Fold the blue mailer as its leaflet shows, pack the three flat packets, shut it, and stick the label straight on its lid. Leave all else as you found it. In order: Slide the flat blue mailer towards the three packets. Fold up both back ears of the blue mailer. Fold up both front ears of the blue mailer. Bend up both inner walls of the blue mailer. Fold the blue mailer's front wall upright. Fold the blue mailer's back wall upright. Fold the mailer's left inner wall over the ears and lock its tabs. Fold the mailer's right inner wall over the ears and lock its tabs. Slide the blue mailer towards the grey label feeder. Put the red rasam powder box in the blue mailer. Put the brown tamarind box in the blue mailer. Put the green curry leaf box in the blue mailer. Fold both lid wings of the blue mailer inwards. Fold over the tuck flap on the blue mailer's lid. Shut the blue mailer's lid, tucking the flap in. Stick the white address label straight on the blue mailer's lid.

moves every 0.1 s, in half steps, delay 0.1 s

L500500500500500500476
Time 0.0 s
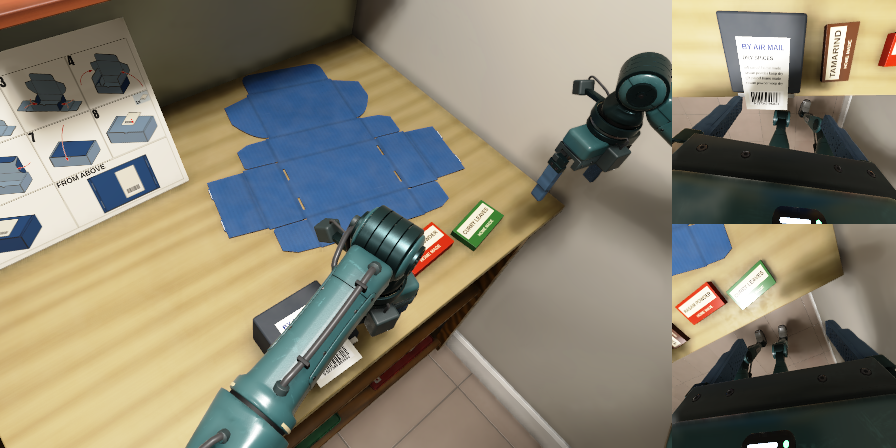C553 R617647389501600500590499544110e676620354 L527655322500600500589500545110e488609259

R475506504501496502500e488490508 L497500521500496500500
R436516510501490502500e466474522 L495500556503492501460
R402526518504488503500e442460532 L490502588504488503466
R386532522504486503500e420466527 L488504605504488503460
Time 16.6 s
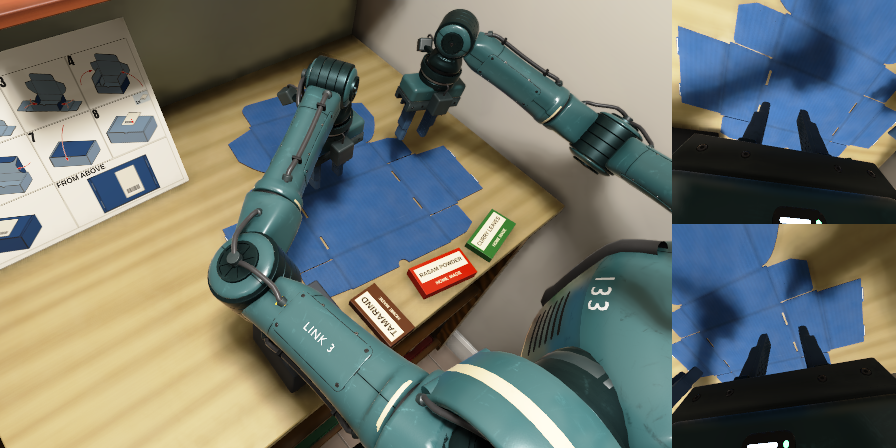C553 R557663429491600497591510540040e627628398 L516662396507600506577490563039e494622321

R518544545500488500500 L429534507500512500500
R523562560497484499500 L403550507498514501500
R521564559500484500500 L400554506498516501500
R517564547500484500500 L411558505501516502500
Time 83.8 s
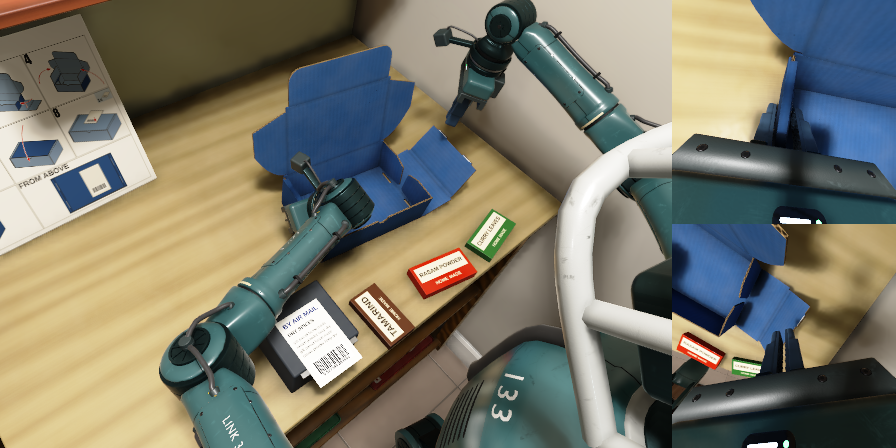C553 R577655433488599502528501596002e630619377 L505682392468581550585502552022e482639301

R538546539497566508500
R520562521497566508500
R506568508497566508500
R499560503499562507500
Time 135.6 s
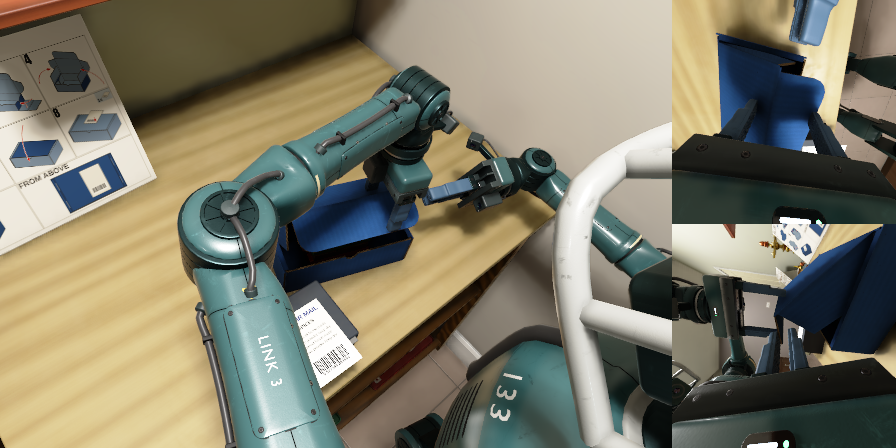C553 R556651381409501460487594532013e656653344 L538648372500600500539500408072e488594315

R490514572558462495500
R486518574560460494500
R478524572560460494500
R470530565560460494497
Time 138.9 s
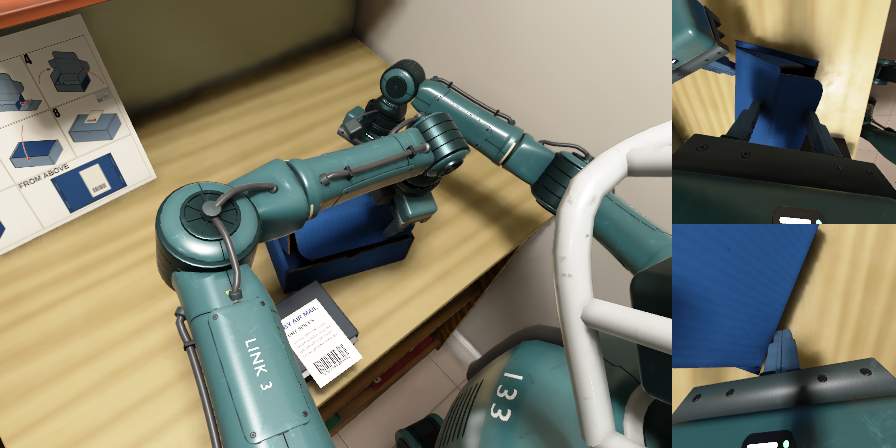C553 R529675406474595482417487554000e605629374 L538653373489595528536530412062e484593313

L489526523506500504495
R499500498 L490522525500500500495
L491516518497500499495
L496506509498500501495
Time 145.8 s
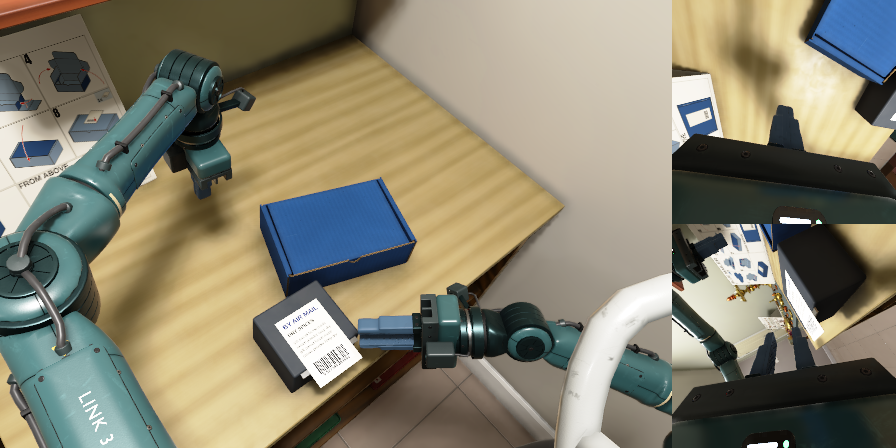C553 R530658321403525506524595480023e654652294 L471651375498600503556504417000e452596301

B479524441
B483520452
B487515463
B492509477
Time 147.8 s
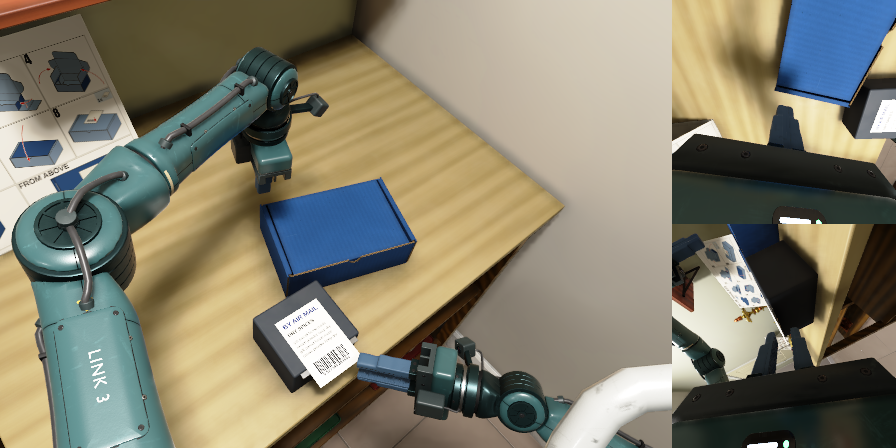C553 R530671315406525525519595476017e646657261 L491651379499600503537504407000e457596310

R477500507500500500496
R488500504
R496500502500500500497
hold
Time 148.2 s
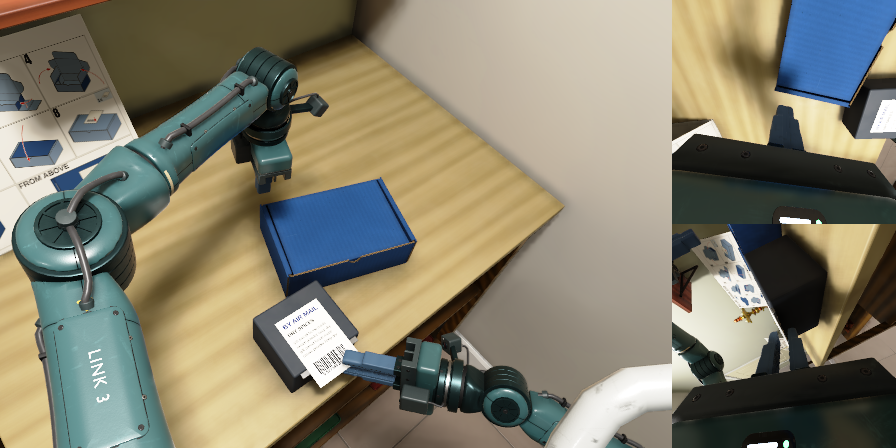C553 R526671316406525525519595476010e641659264 L491651379499600503537504407000e457596310

R500500500500500500497
hold
R500500500500500500497
R500502500
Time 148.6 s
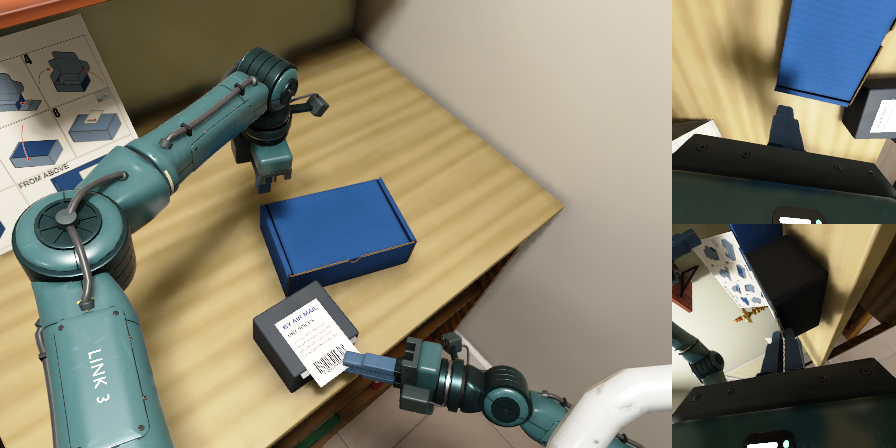C553 R526670316406524525518595477003e641659264 L491651379499600503537504407000e457596310

R502510499
R502494499496500496500
R503474501
R504446512502504499500
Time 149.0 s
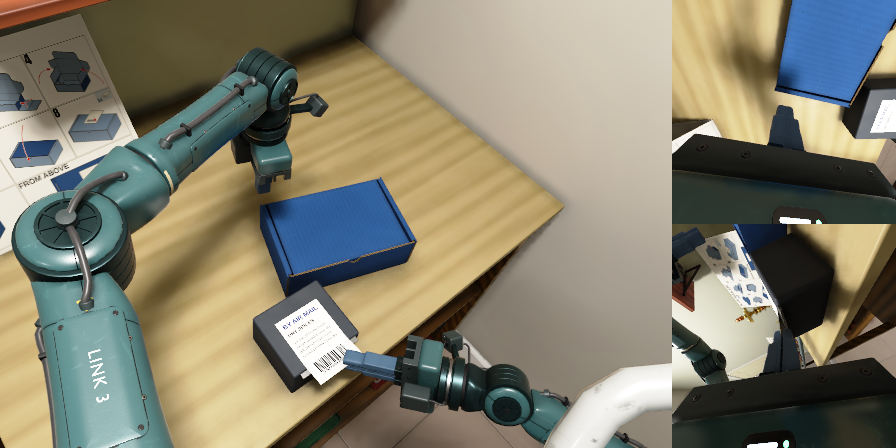C553 R525668316406525525519595476000e641659264 L491651379499600503537504407000e457596310

R506438530506508504500
R510458564507512505500
R515486596510514506500
R518500616513516507500
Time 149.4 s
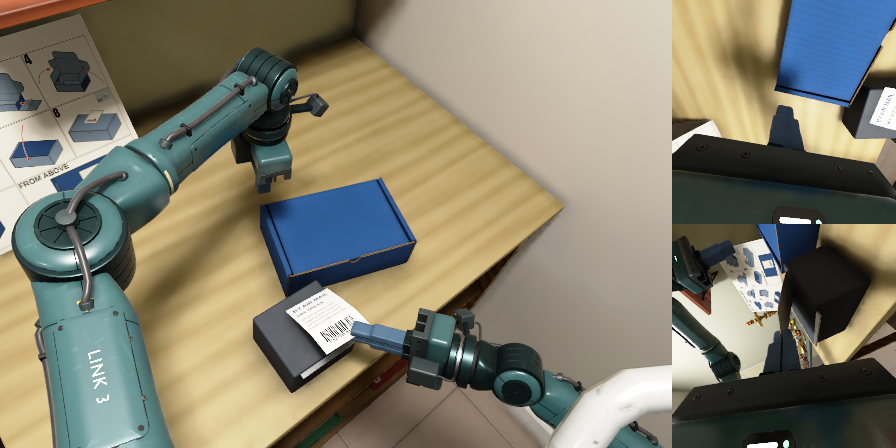C553 R527658326408521532515597479000e640658267 L491651379499600503537504407000e457596310

R519504622513516507500
R519506622511516508500
R519506618511516508500
R518506603513518507500
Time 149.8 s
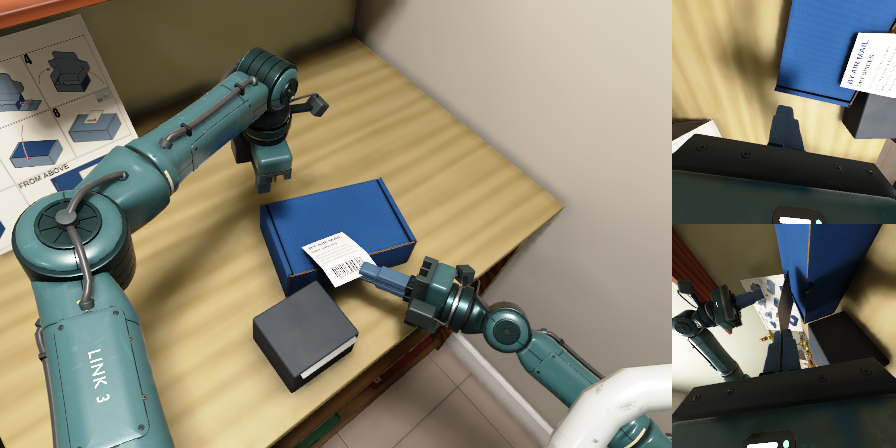C553 R531659351411513543508599486000e635656274 L491651379499600503537504407000e457596310

R516506588512518505500
R514508572509512504500
R510506555504508504500
R505504531
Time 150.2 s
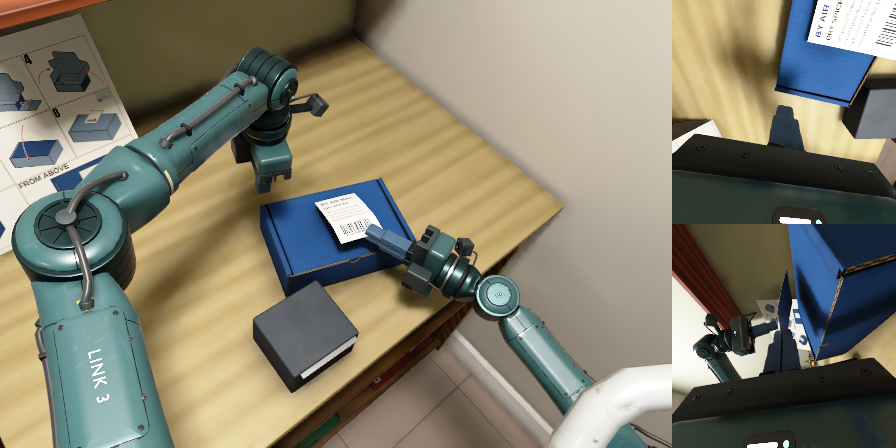C553 R534660368415506552503600493000e622659276 L491651379499600503537504407000e457596310

hold
R501500502
hold
R500502500 L505502502
R499510498 L538508510
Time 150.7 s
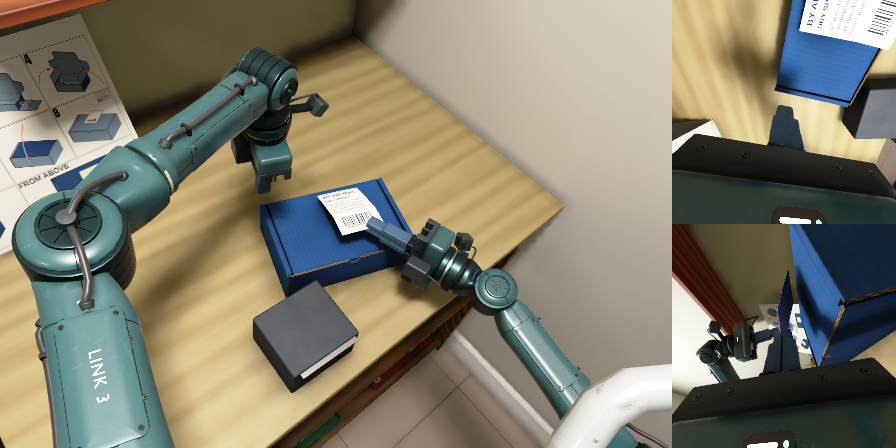C553 R534660371416505553502600493000e619659277 L491651379499600503537504407000e457596310

R499518498 L576516522
R500522500 L607524529
R500518500 L613528533
R499516498 L607532529
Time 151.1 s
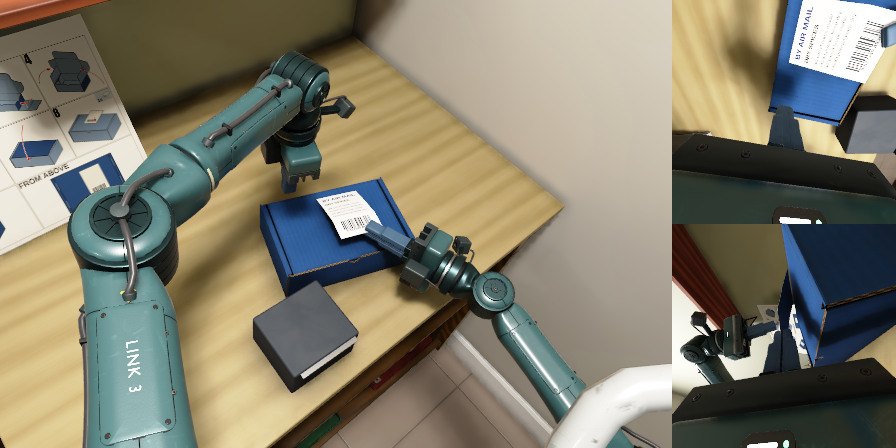C553 R534663371416505554502600493000e617660276 L504654383499600503537503407000e469598315

R500514500 L591536526502498499500
R498510501 L560546517503498496500
R498506501 L530554510504500494500
R497504499 L509548504504500494500
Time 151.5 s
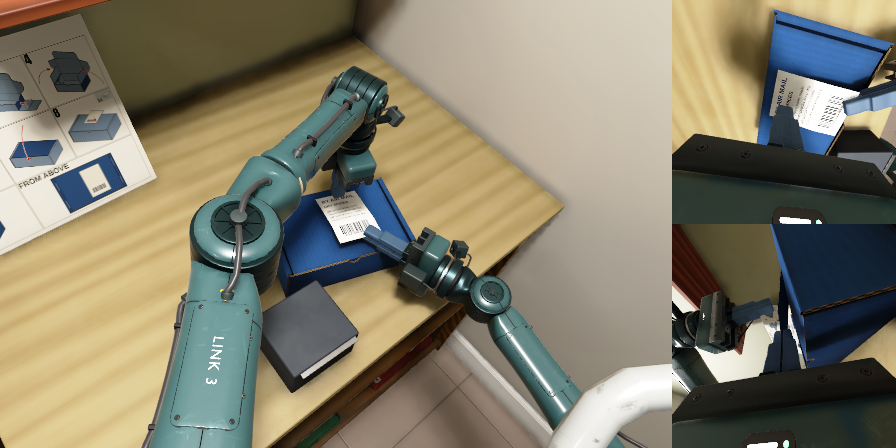C553 R534666371416505553502600493000e616661275 L523662388500600503538503408000e490603318

R499502498500500500512 L504536503
L500518500
hold
hold
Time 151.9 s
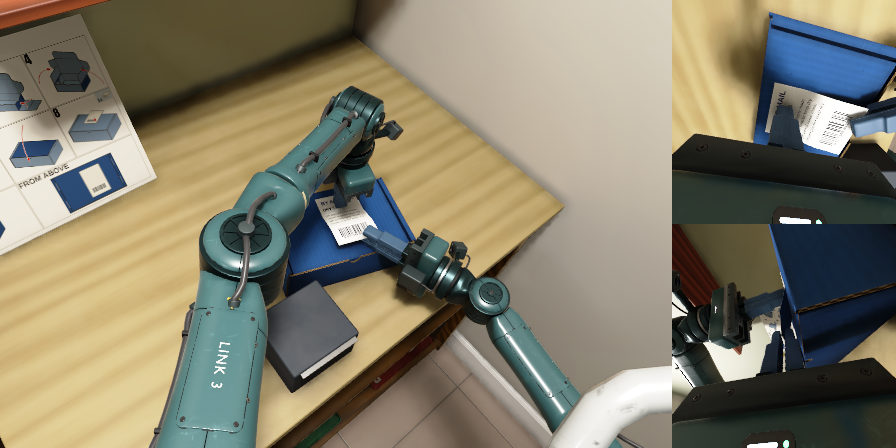C553 R533666370416505554502600493010e615662275 L524668388502600505538504408000e491607318

R504500500500500500506
R524496486
R550496470499500498500e562504476 L500508500500500500512
R572492457e582502463 L498498501499500503500e501490502
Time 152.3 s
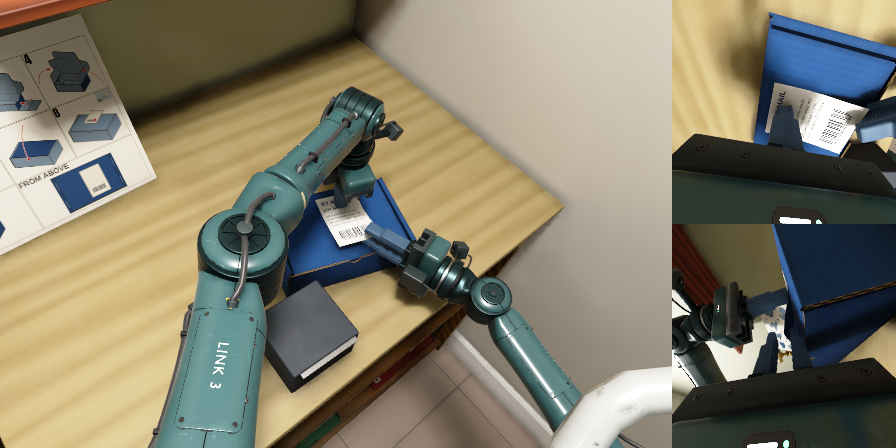C553 R535666369416505553502600494018e617662274 L524668388502600505538504408000e491607318

R579486458500500500504 L501488493497500504526
R586484475 L513486469497500504500
R589480495502498499519 L524496445498500505500
R588482510 L517514453
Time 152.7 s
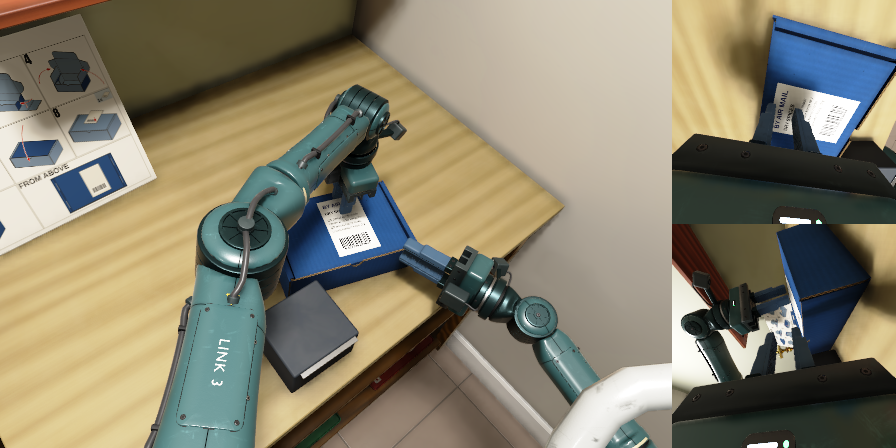C553 R551663362416506554502600493022e633662266 L525667386500600504538503408027e489605318

R579482510500500500529 L508520476
R564486508 L501506493
R547490505 L504490491
R527496504 L508488480
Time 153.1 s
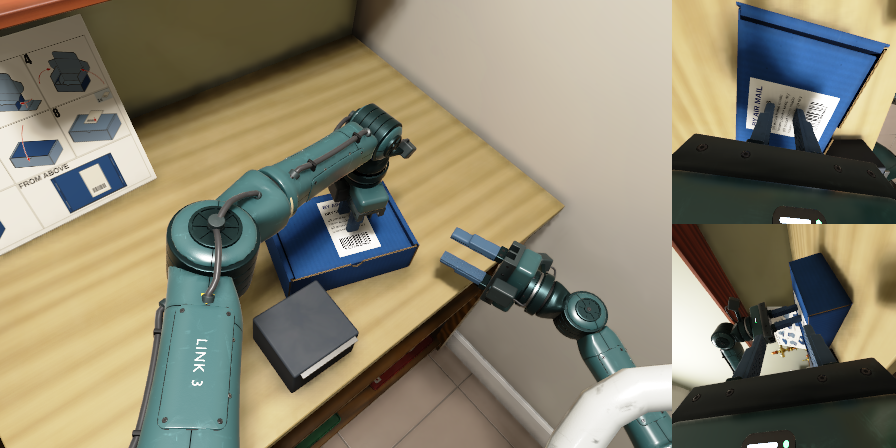C553 R567660363416506554503600493058e640660264 L528669379498600504538504408027e484605318

L512496471
L509512478
L505516488
L501492497
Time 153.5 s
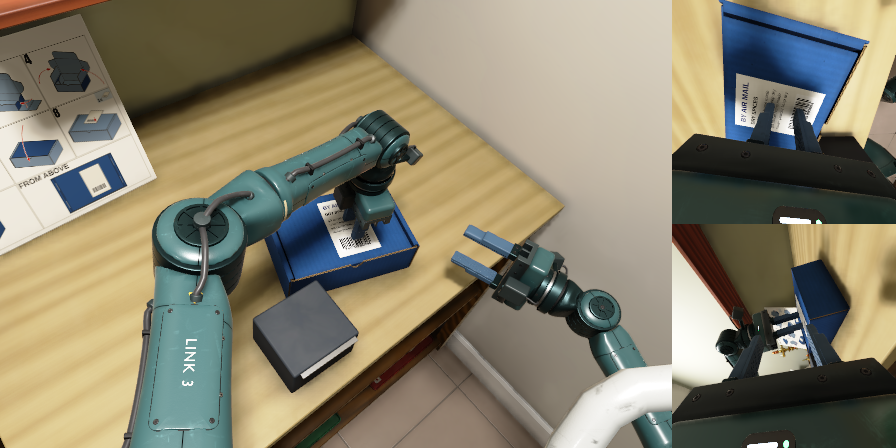C553 R571659364416506553503600493060e641659263 L530668375498600504538504408027e481604318

L497458499
Re500500500 L483432497e479460497
L466424490e462456495
L434438480e429464484
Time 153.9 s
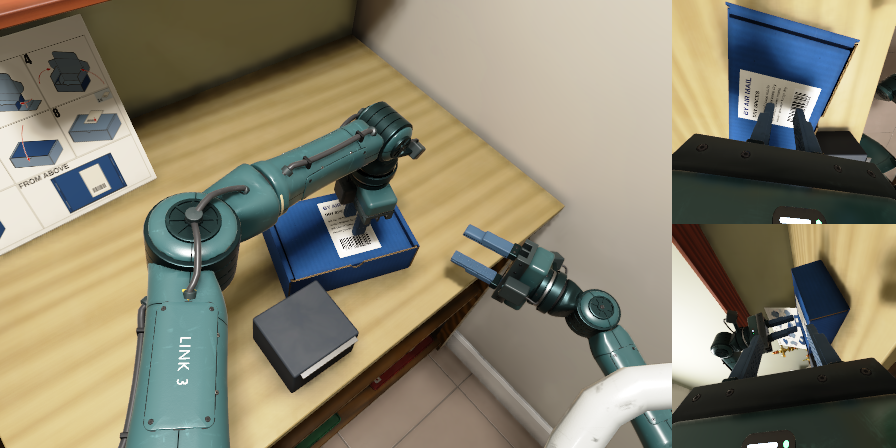C553 R571659364416506554503600493060e641659263 L528661374498600504538504408027e478601317

L410454472e405474472
L400468470497498499500e404480465
L411476471
L427482476
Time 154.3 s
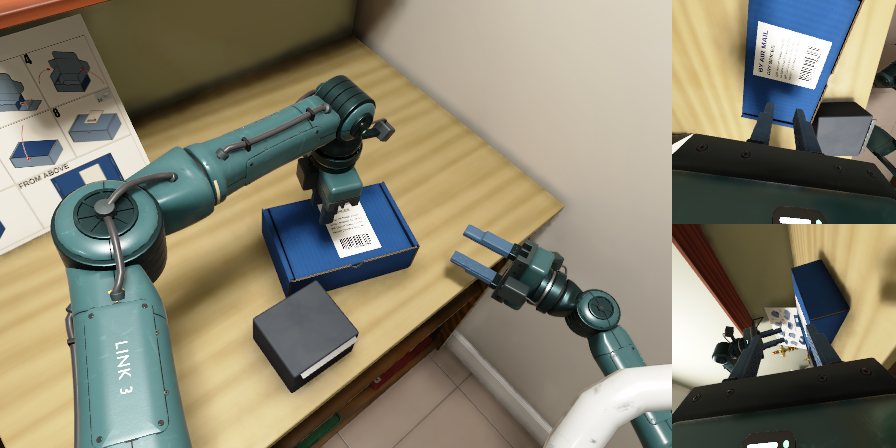C553 R571659364416506553503600493060e641659263 L512651369499600504538504408027e461594312

L444486481
L466492490
hold
hold
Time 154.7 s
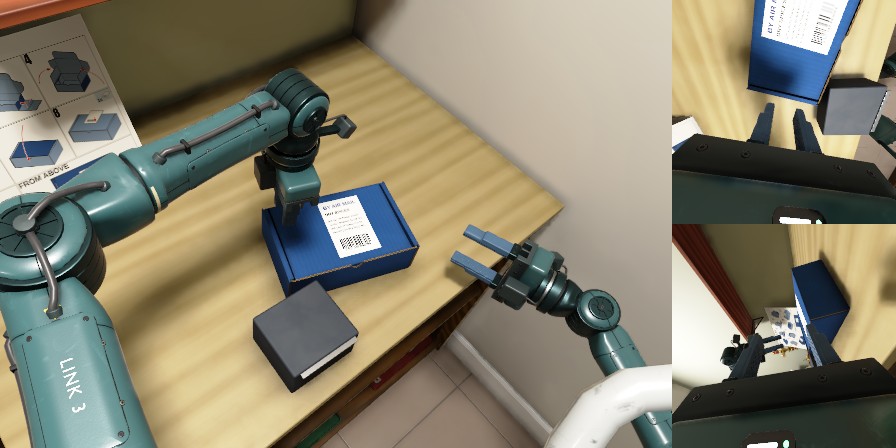C553 R571659364416506554503600493060e641659263 L500648365499600503539503408027e451593307

hold
L462502490508496507497
L420504480515492512494
L388504474521488514500
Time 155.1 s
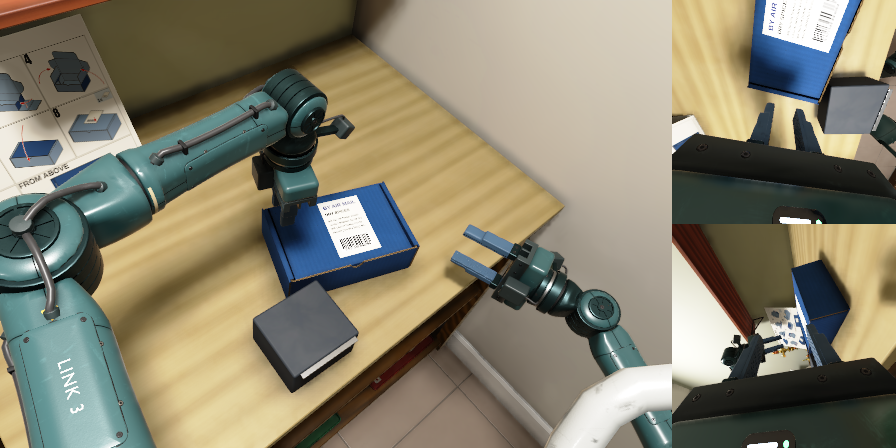C553 R571659364416506554503600493060e641659263 L498648365497600505539506408027e449593306

L381504473520488512497e420498431
L378506472519490515500
L377504470519490515497
L376506468519488515500
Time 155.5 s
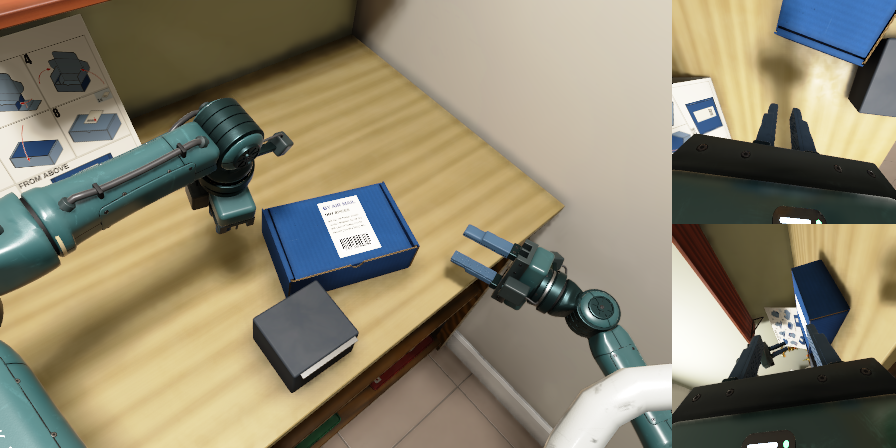C553 R571659364416506553503600493060e641659263 L473649359486597519545523414018e432594292

L376506471519488515497
L378506472519490515500
L376506471519490515497
L377506470518488513500
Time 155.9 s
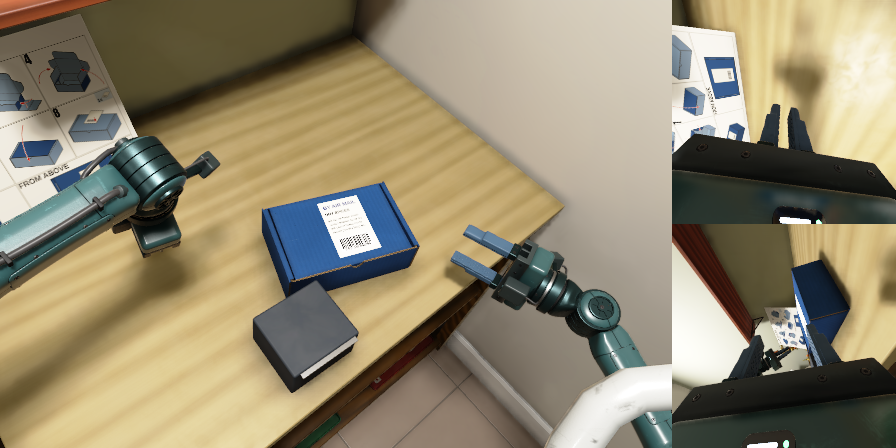C553 R571659364416506553503600493060e641659263 L448650353474592530548540422012e420597274

L376506471519488515500
L376504471519490515500
L377504470519490515497
L376504471521488514500
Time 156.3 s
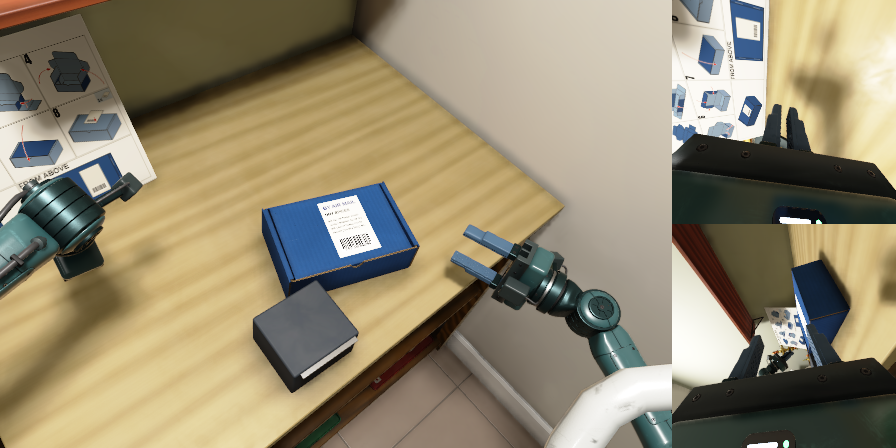C553 R571659364416506554503600493060e641659263 L422651347462584540549555432009e414601256

L377506470521488514495e496512430
Re503496501 L377506470519488515500e497514437
L377506470519490515500
L376504473521490514500
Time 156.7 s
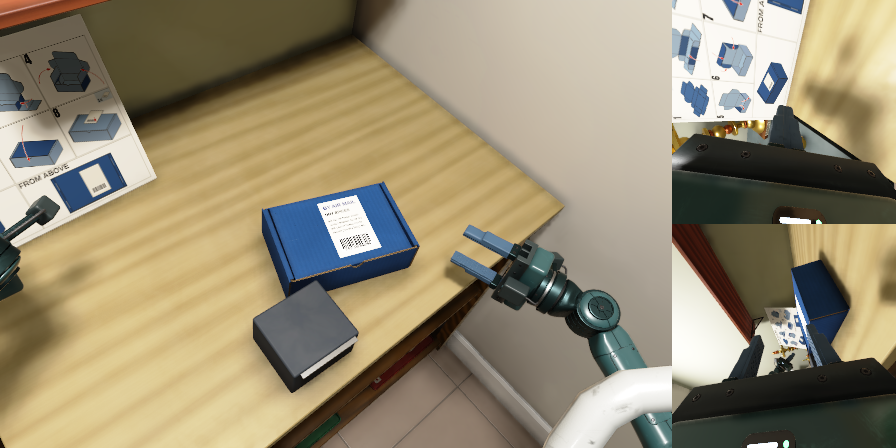C553 R571659364416506554503600493060e642659263 L396653340450573547548568445000e413603241

L376508471519488515500
L382512479519488515500
L390520491518490513500
L409530506513494509500
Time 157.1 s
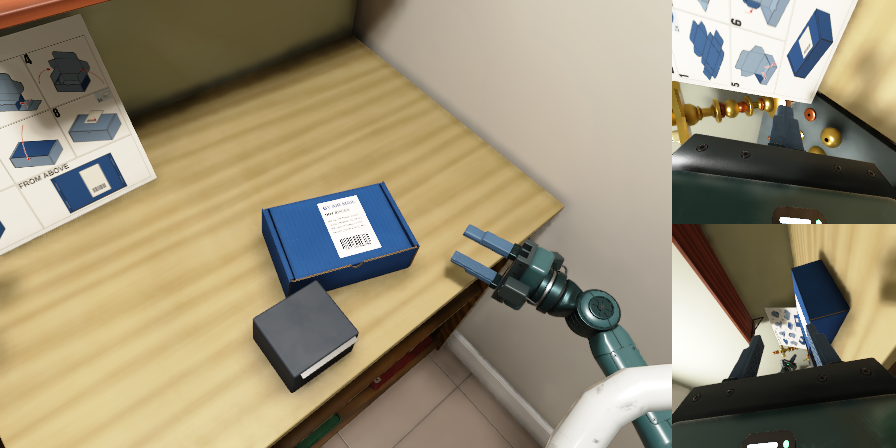C553 R571659364416506554503600493060e642659263 L371654335439560552544580459000e413603234

L429534520
L447530524
L462524522
L479514513
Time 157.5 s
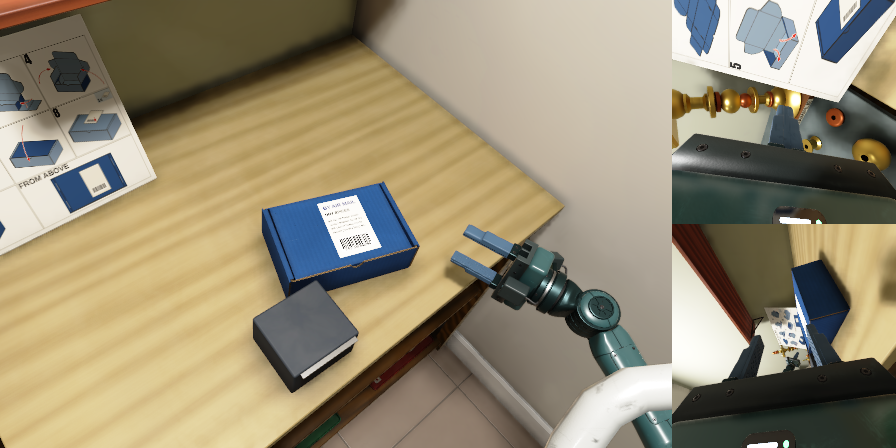C553 R571659364416506554503600493060e642659263 L354661337435554554542584465000e413603242

hold
hold
hold
L482514518
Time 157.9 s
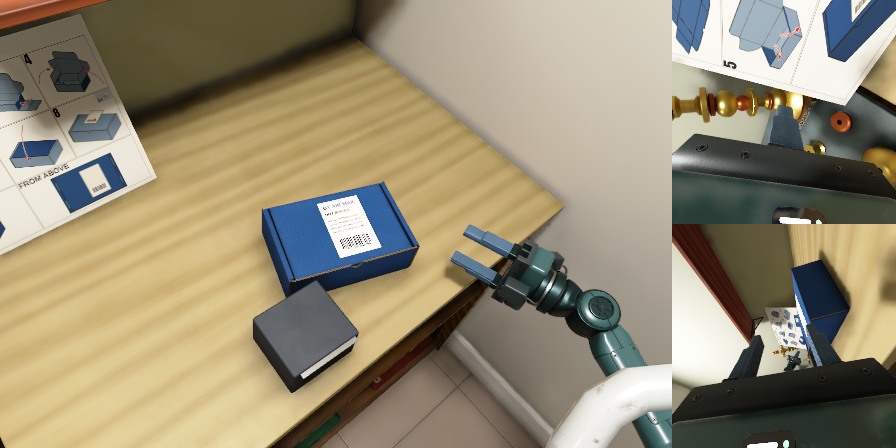C553 R571659364416506554503600493060e642659263 L352662339435554554542584465000e413603246

L466526535
L470526538
L487518527
L503508519
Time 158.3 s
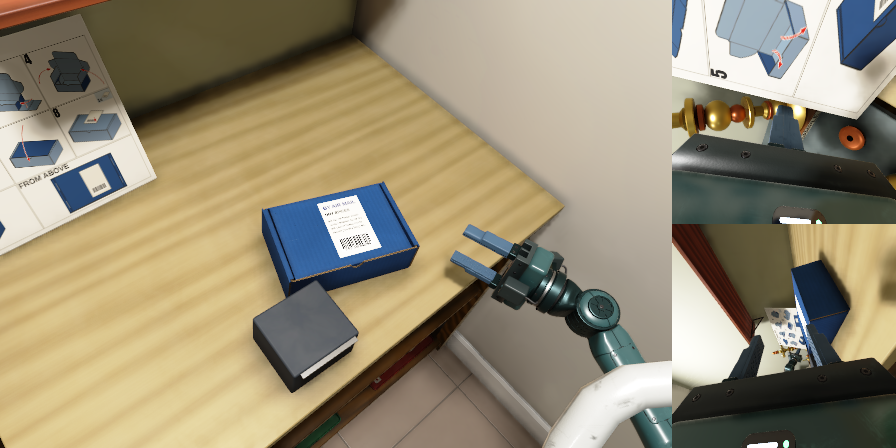C553 R571659364416506554503600493060e642659263 L346667345435554554542584466000e414603256

L513504518
L521502519
L528502520
L535502525
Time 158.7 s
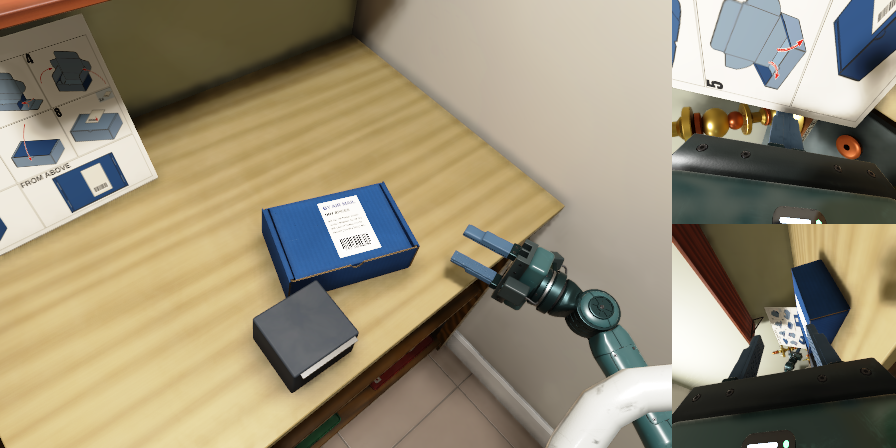C553 R571659364416506554503600493060e642659263 L348667348435554553542584466000e415603259

L539502528
L536500527
L530500523500502500500
L523500520
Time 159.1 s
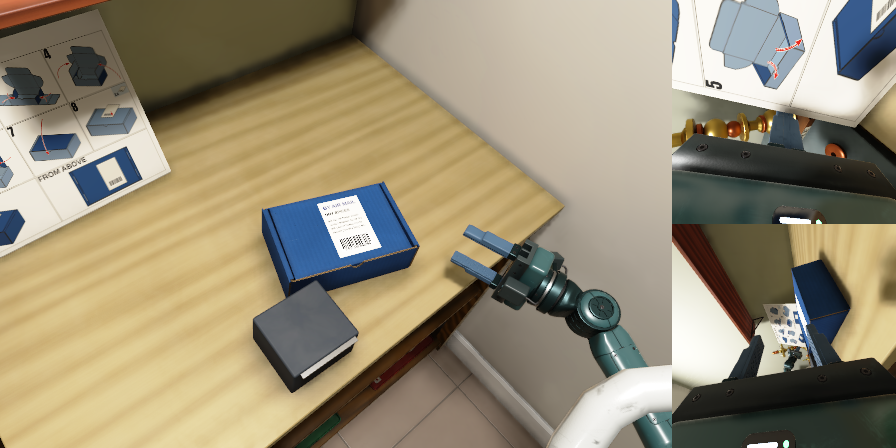C553 R571659364416506554503600493060e642659263 L354668352435554553542584466000e415603261

L513500512
L508500507
hold
hold
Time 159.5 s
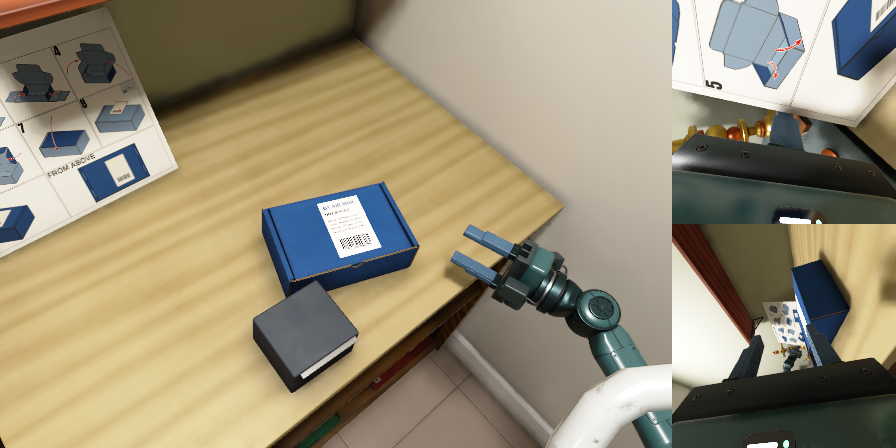C553 R571659364416506554503600493060e642659263 L357668354435554553542584465000e416603262

hold
L503492487
L508480471500500500514
L522464460
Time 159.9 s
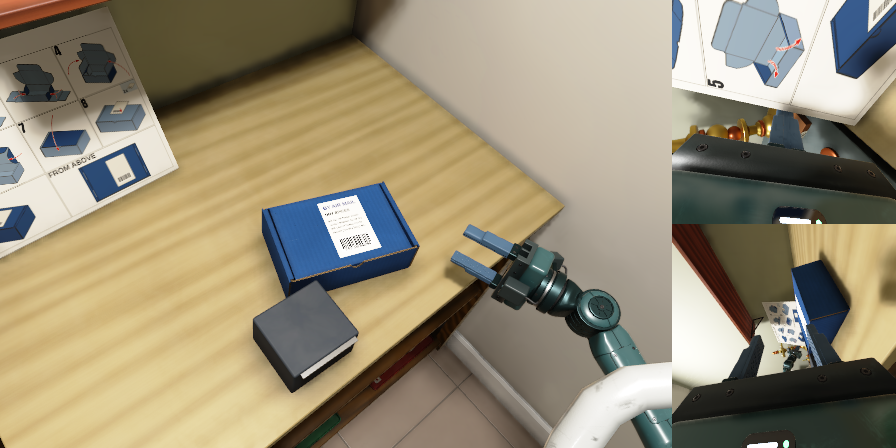C553 R571659364416506554503600493060e642659263 L357667352435554553542584465000e415603261

L542452459500500500533
L554444460
L557442458500500500538
L550448461
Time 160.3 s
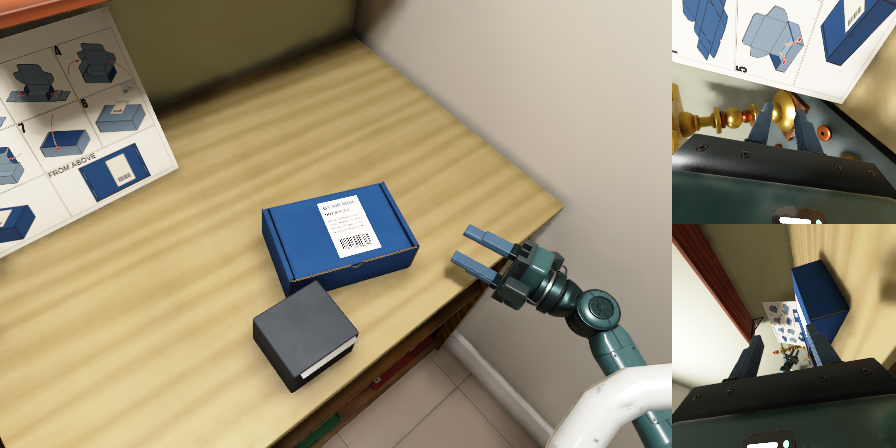C553 R571659364416506554503600493060e642659263 L366656343435554553542584465035e413602246

L541460470e502508454
L523478484e502510472
hold
hold
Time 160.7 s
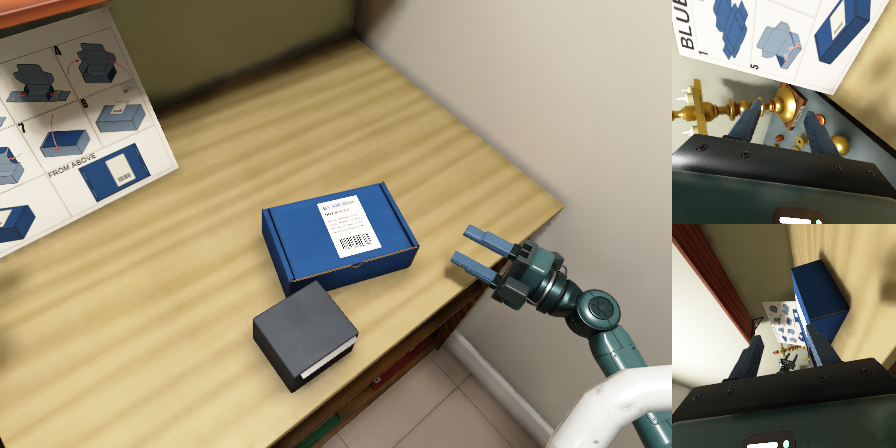C553 R571659364416506554503600493060e642659263 L373649338435554553542584465059e413604236

L500502500
hold
hold
hold
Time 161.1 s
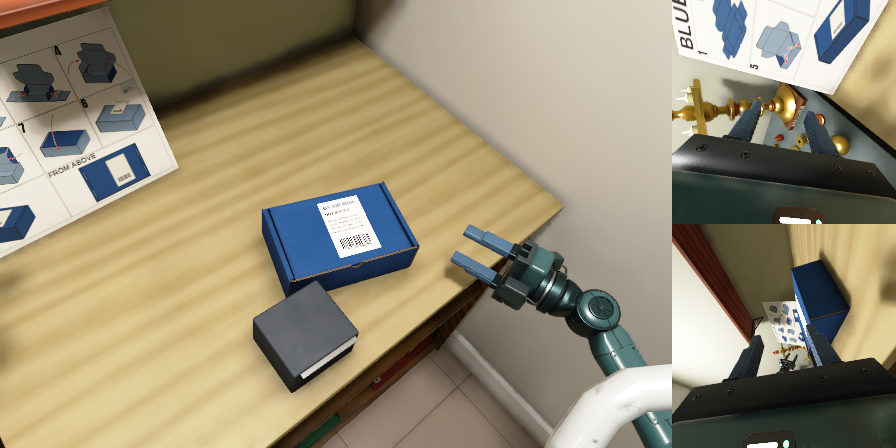C553 R571659364416506554503600493060e642659263 L373649338435554553542584465059e413604235

hold
hold
hold
hold
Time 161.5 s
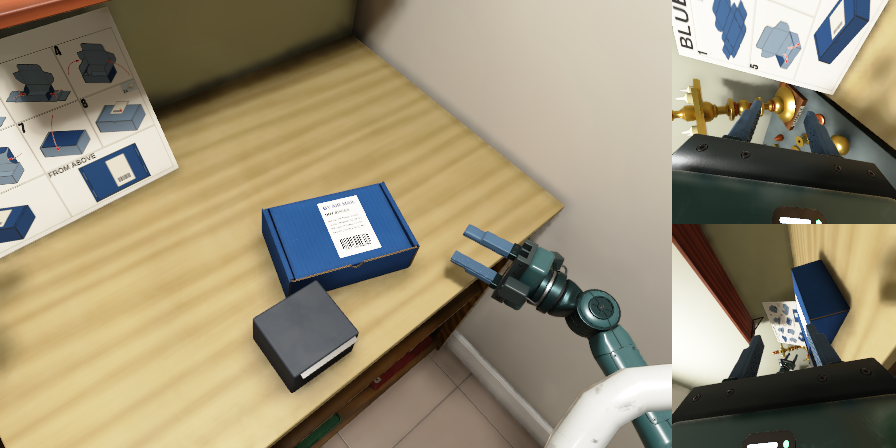C553 R571659364416506554503600493060e642659263 L373650338435554553542584465059e413604235

done
